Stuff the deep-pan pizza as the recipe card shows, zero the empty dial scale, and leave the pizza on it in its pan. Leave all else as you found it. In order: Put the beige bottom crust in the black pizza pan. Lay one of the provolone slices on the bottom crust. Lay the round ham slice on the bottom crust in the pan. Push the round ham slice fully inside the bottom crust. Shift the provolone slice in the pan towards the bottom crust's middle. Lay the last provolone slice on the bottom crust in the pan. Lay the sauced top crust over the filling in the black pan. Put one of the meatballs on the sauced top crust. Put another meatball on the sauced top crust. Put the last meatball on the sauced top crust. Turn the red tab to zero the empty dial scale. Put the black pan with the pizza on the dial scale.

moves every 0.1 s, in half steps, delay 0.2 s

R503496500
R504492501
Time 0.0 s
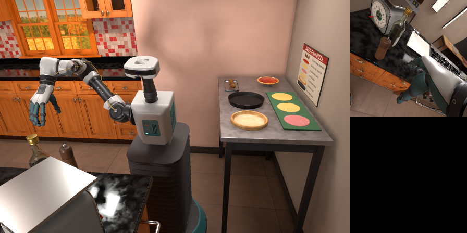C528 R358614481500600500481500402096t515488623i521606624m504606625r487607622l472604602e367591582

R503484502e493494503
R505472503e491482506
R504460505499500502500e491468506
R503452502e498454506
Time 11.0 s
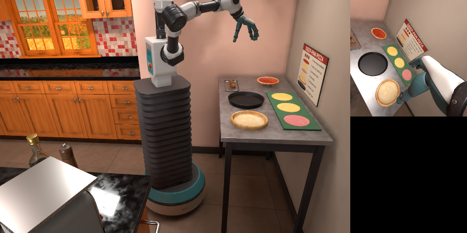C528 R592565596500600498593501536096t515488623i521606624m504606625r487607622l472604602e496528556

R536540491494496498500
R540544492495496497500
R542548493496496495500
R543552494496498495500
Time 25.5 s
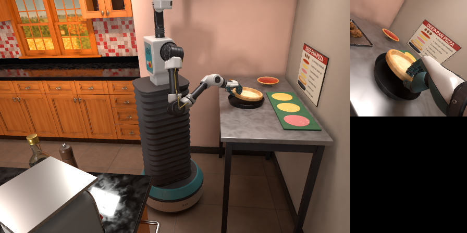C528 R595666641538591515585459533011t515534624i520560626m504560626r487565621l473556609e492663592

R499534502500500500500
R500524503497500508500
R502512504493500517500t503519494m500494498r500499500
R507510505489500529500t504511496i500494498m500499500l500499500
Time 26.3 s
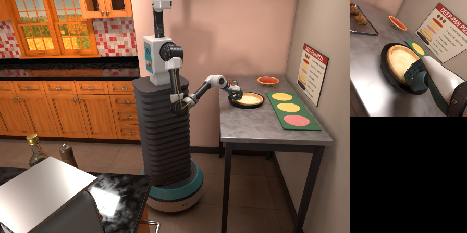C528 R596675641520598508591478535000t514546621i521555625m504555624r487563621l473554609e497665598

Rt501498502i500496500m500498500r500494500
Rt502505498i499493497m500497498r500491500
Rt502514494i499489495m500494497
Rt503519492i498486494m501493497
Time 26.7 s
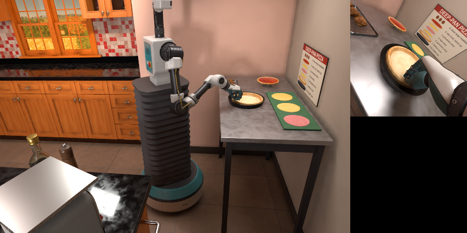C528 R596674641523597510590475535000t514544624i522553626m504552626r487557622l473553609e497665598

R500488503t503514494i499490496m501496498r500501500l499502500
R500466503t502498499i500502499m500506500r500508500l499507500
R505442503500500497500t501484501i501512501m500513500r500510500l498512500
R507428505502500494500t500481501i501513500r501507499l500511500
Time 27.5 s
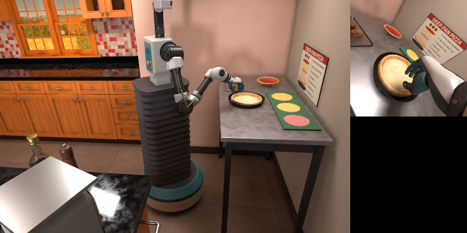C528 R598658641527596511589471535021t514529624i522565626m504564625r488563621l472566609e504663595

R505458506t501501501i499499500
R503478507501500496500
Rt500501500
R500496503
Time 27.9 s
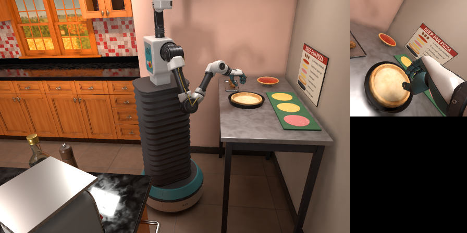C528 R600646642534593513587464534023t515528625i521565626m504566625r487566622l473568609e512661594

hold
hold
hold
hold
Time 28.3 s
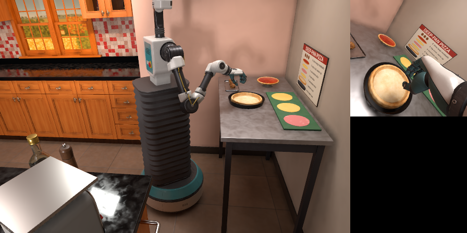C528 R601646642535593513587463534022t515528624i521565626m504566625r487566622l473568609e513661594

hold
R498498503
hold
R498498503
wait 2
Ri500501500
Rt500494501i500508501m500495497r500498499
Rt500481502i498522502m501482482r501485489l502492497
Rt500470501i495532500m502478464r502475471l506477485
Rt501468498i495531497m501484457r502479456l507471466
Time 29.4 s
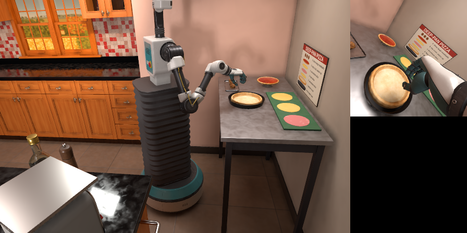C528 R600646642535593513587463534025t515526625i521569626m504563624r487564621l473567609e512661594

Rt500476497i496520496m501496468r502489460l504479458
Rt500486497m501501484r501499474l500494468
Rm500501494r500500489l499502485
Rr500500495l501500496
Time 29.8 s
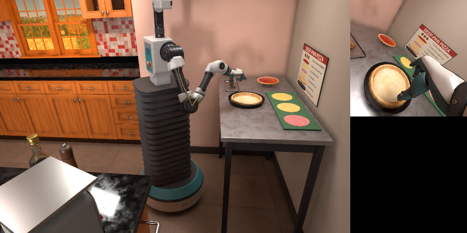C528 R600646642535593513587463534067t515491624i516604624m506544578r490540574l479537571e512661594

Rl501500497
R506498499500502500500t500508501i500492501r500500498
R527502490500506503500t500512501i500488501
R554508479499512504500t500514501i500488501
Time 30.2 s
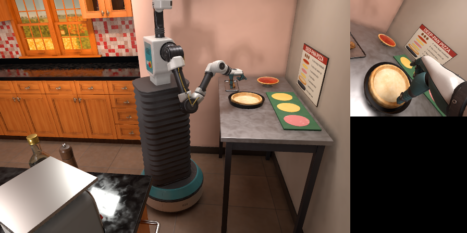C528 R600646642535593513587463534072t515488623i515605624m506544574r490540567l479538561e512661594

R575512470499516504500t500513500i500493499
R589516465499518504500t500513500i500492499
R594516461498520506500t500513500i500490500
R592514460498520506500t500513500i500488500
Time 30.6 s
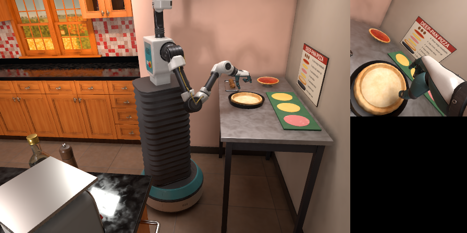C528 R612648637533594510590466526048t515504624i515590626m506544574r490540566l479539560e518658592

R591514461498520506500t500511500i500488500
R591516461499520504500t500510500i500488500
R591514461499520504500t500498500i500499500
R590514459499520504500t500504499i500493499m500500499r500501499l500500499
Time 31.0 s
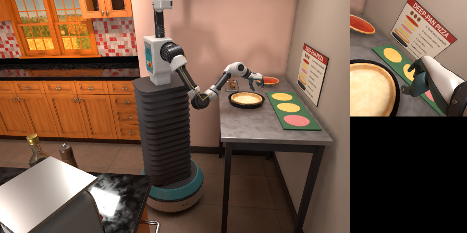C528 R632652628529596505595471513026t515519624i515576626m506544574r490540566l479539560e530655595

R589514460499520504500t500502500i499496500m501500500r500501500
R584514464498518503500
R567510471498514503500t500503500i500498500m500500501r500500501
R545506481498510503500t501505499i501493498m499500500r500499500
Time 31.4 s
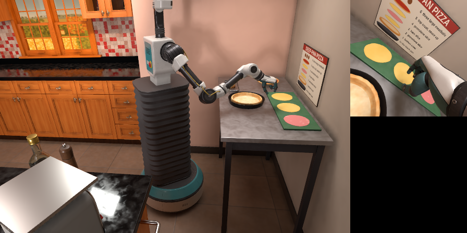C528 R651656619525597501597475500019t515522624i515570625m506544574r490540565l479539559e542650603

R523500492t500500501i500499500
R507496497498502499500t500502500i500497500
Rt500499501i500503501
Ri500502500
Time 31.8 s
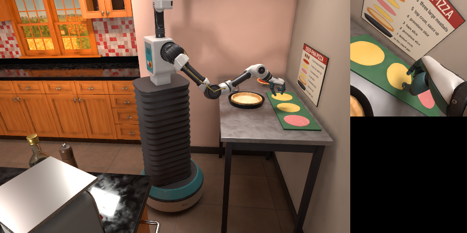C528 R659658615523597499597477494015t515525624i515567625m506544574r490540566l479539559e550645609

R498496503
hold
hold
hold
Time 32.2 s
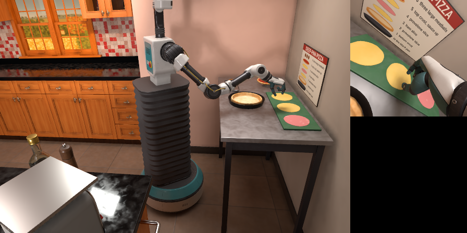C528 R659658615524597499597476494016t515525625i516569625m506544574r490540566l479539559e550645609

hold
R496494499
hold
hold
R497496500
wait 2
R503508500501500506500
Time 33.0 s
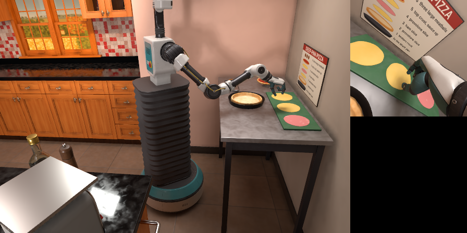C528 R659658615524597499597476494017t515525625i516569625m506544574r490540566l479539559e550645609

R510524497501502513500
R518540495501502523500
R522550493502502528500
R522550493502500528500
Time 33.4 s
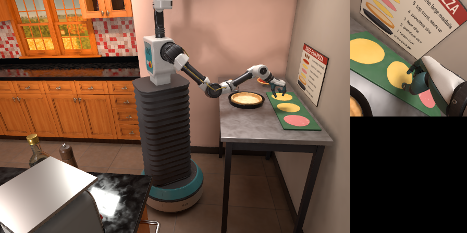C528 R661662614517598499598483493017t515525625i516569625m506544574r490540566l479539559e552643610

R516546494502500526500
R510536497500500517500
R504528498
R500522500
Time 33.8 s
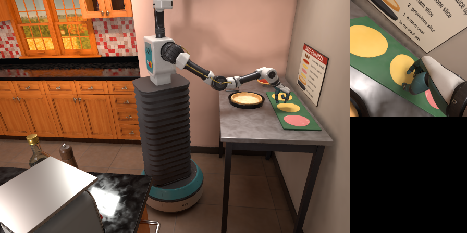C528 R665672613498600501600502493017t515525625i516569625m506544574r490540566l479539559e561634617

R497520500
R496514502
R496508502
R497502500
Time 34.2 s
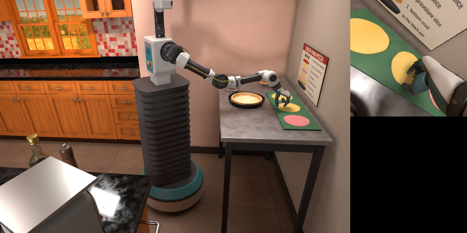C528 R665678612496600501600504493017t515525625i516569625m506544574r490540566l479539559e563631619

hold
hold
R492500501
R480500501500500497500i499501501
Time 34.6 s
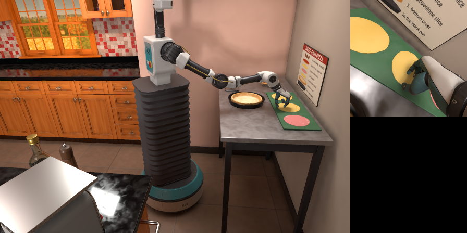C528 R665679612497600500600503493016t515525625i516568625m506544574r490540566l479539559e563631619

R469502502500500493500
R462502502500500490500
R459504503499500492500i500496499
R460504501499500492500i500494499
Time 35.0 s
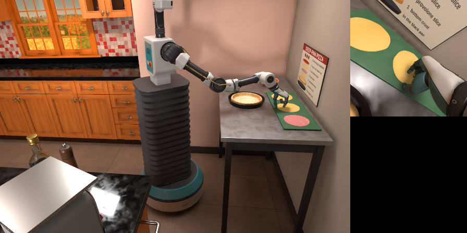C528 R662679613501600500600499493019t515525625i514573626m506544574r490540566l479539559e559636617

R463504503500500490500i500497499
R466502503500500490500i500496499
R469504502498500489500
R477504501498500482500i501496499
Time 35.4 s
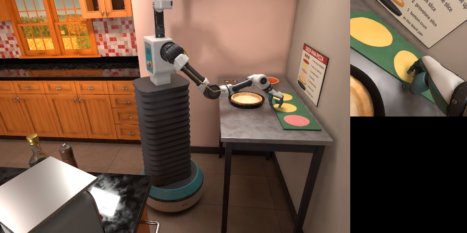C528 R656679613509600499599491493017t515525625i515571626m506544574r490540566l479539559e550646611

R483506503499500477500
R486506502499500477500i501496500
R489504502500500483500i500496500
R492502501500500490500
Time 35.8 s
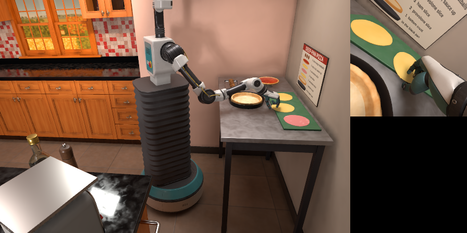C528 R653680613522598498597478493017t515525625i515570625m506544574r490540566l479539559e541652607

Ri500495499
hold
hold
R499500502t500505500i500494500
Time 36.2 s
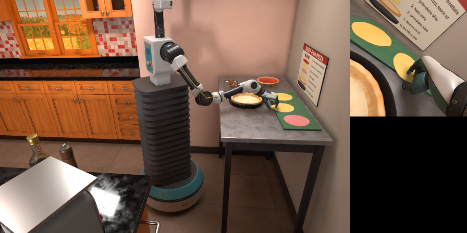C528 R652680613528596498596472493014t515526624i515568625m506544574r490540566l479539559e537654605

Ri500495500
R502498501
R502498501t500505500i501493500
R504498501t500505500
R504496501i501494500
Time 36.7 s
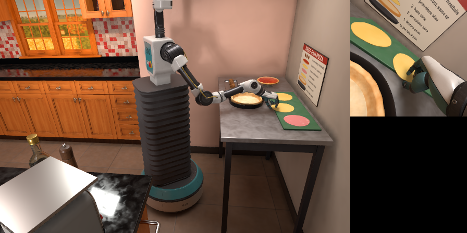C528 R652680613528596498596472493009t515530625i515565626m506544574r490540566l479539559e537654605

R503498502t500505500i501492500
Rt499505500i500493500
Rt499505500i500492499
R498500503t500505500i501491498
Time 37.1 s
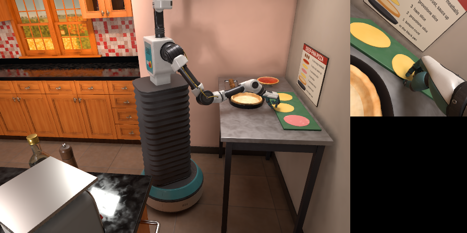C528 R654679613528596498596472493001t515536625i516559627m506544574r490540566l479539559e538653606

Rt500506500i501495499
Rt500506500
Rt500507499
Ri501493498
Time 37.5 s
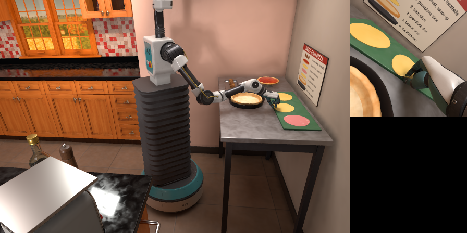C528 R654679613528596498596472493000t515540625i516557627m506544574r490540566l479539559e539653606

Rt501512495i502484495m501500499r500501499l500501499
R499500502t502519492i504476491m501500497r500500497l501500498
R500484500t503523489i505472488l501500497
R503462500m500500497r500500497l501500497
R507440500m500500497r500500497
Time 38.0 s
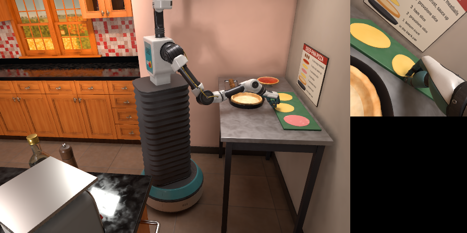C528 R654679613528596498596472493000t515542625i516556627m506544573r490540565l479539558e539653606

R509430501m500500497r500500497l500500498
R506424502499500494500m500500497r500500497l500500498
R504418501499500487500m500500497l500501498
R503412500499500484500m500500497r500501497l500501498
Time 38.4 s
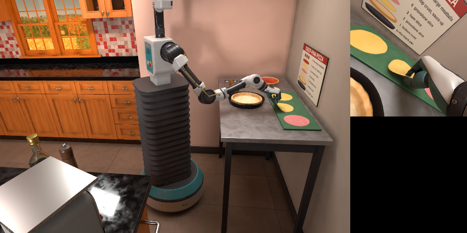C528 R655670613528596498596472493000t515541625i517554626m507544569r490540561l479539555e542651605

R506408499500500483500m500500497l500501498
R501410506500500483500m500500497
R495410514500498483500m500501498r499501499l500501499
R474426533499490487500l500501499
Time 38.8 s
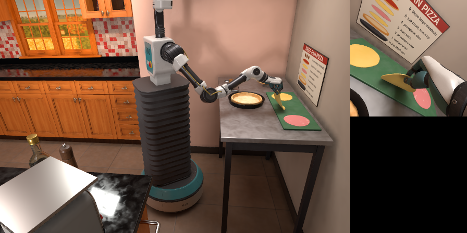C528 R657653613537593497593463493000t515541625i517554626m507544565r490540558l479540552e544648603

R452448557500484493500m500501499
R435472574500476497500r500502499
R428486581500472497500
R427494583500470500500
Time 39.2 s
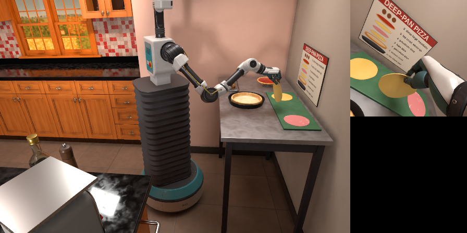C528 R654638619545589500589455499000t515541625i517554626m507545563r490541557l478541551e544648603

R430498582500470500500
R432504582500472500500
R432512579501476498500
R445510564501480498500
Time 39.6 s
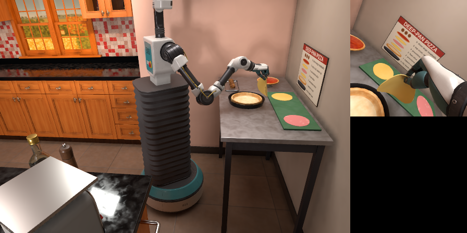C528 R639637636546588509587453517000t515541625i517554626m507545563r490543556l478541551e537654606

R459510547502484501500
R475506529
R488502514500496500500
R495498507500498500500
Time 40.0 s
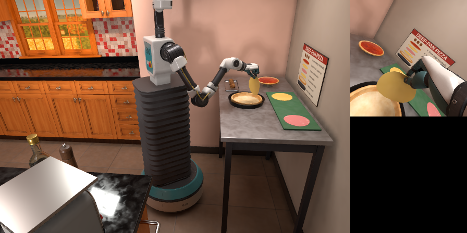C528 R628639650545588516583453529000t515541625i517554626m507545563r490543556l478541551e530660614

hold
hold
hold
hold
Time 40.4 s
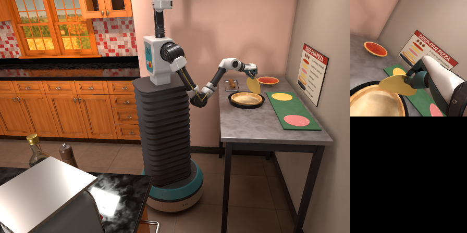C528 R627640651544588517583453530000t515541625i517554626m507545563r490543556l478541551e529661616

hold
hold
R499500502
R502518501
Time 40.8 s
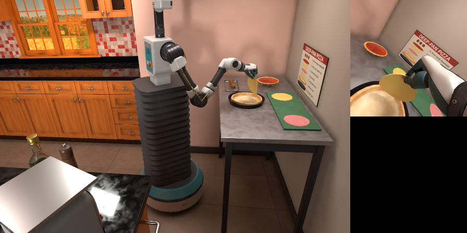C528 R627640651544588517583453530000t515541625i517554626m507545563r490543556l478541551e529661616

R505540503
R505556503
R500560503
R485554497499500502500
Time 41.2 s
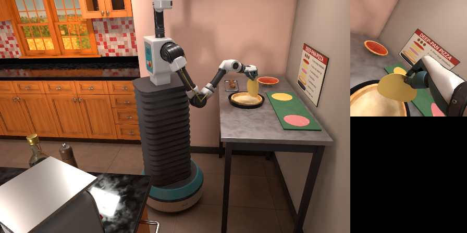C528 R628644652544588517583453530000t515541625i517554626m507545563r490543556l478541551e527662616

R467546491498500503500
R456540486498500506500
R453538484497500508500
R454536485496500509500
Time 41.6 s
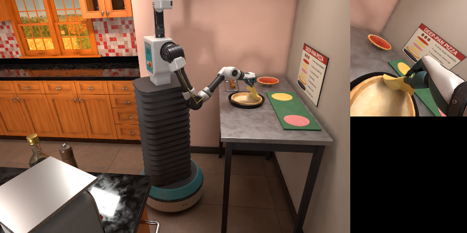C528 R625656651543589516584454531000t515541625i517554626m507545563r490543556l478541551e520664614

R458536487494500513500
R464536489493500517500
R468536490492500521500
R471536492493500524500
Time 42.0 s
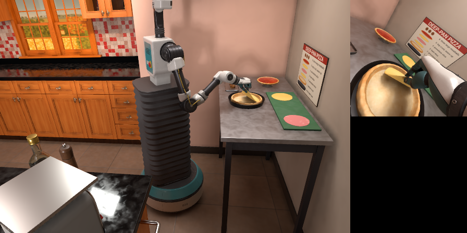C528 R616665647537592514586461532000t515541625i517554626m507545563r490543556l478541551e511666609

R473536493491500523500
R475532494492500521500
R479528495493500520500
R487514498
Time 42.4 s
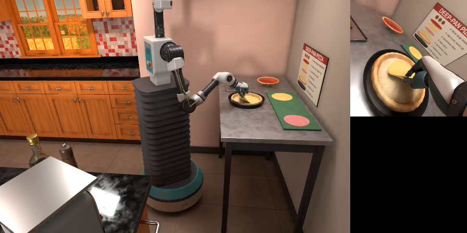C528 R609673645522597508591477534000t515541625i517554626m507545563r490543556l478541551e510666608

hold
R499498502
hold
hold
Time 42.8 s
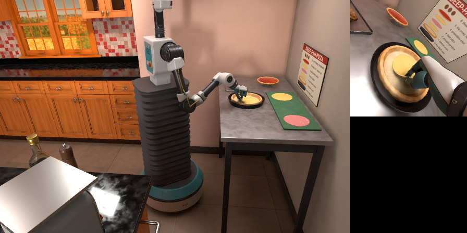C528 R606677644513599506593486534000t515541625i517554626m507545563r490543556l478541551e510666608

hold
hold
R500498503
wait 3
Rt502520492i503479491m500500501
Rt501506496i501493496m500499505r500498503l500499501
Rt500489499i498512500m500501507r500499505l501498505
Rt500484500i498515500m500499509r500498506l501498508
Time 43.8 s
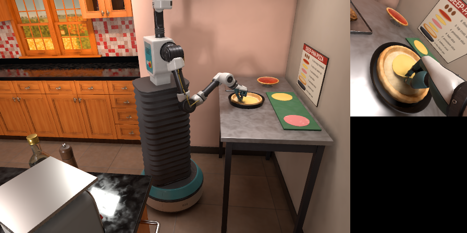C528 R606677644513599506593486534000t515541625i517554626m507545563r490543556l478541551e510666608

Rt500482500i498516499m500498505
Rt500489500i499508499m500499504r500500502
Rt500496500r500500502l500500502
Rm500500502r500500502
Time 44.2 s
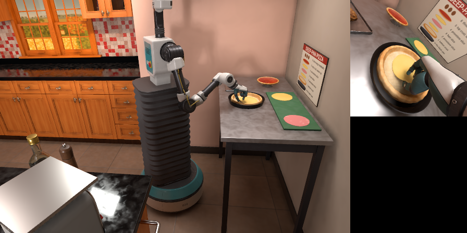C528 R606677644513599506593486534015t515526624i515568625m507543572r490541562l479539558e510666608

R494486501t500501501r500500502
R488466496500500497500t500501500i500499500r500500502
R485448497502500494500
R488440496503500490500
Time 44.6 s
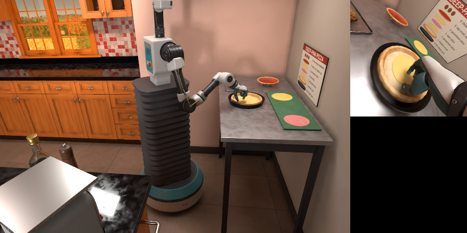C528 R606676644514599506593485534017t515524624i515570625m507543574r490541565l479539560e510666608

R504434491506502485500
R526430477508506479500
R547440455505512482500
R558466431503520492500
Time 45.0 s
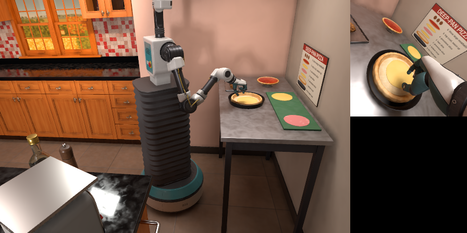C528 R606663642522597508592476532016t515525624i515569625m507543574r490541566l479539560e511664603

R567488415503526500500
R569496409502528501500
R567498408499526502500
R566498410499526502500
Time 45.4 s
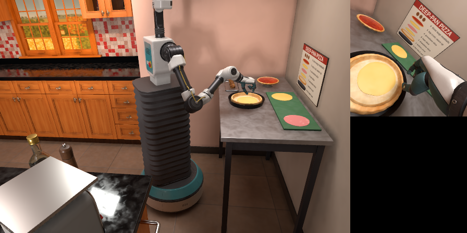C528 R619657626528596507594471518016t515525624i515569625m507543574r490541566l479539560e519654583

R569498409499526502500
R569498409499526502500
R567496408499526502500
R567498408498526503500
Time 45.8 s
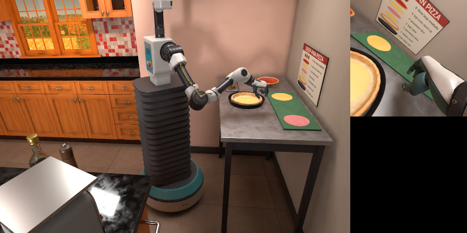C528 R633658607527596502596473501016t515525624i515569625m507543574r490541566l479539560e525643574

R566498410498526503500
R568498411499526502500
R559498419499524502500
R547498437499520502500
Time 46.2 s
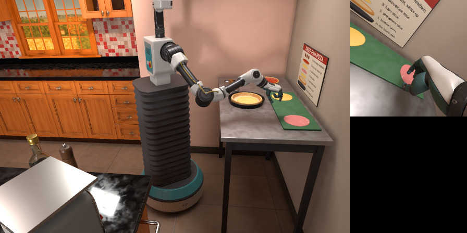C528 R647658587525597496595475483016t515525624i515569625m507543574r490541566l479539560e534639576

R529498462499512502500
R513496482498506499500
R503496495498502499500
hold
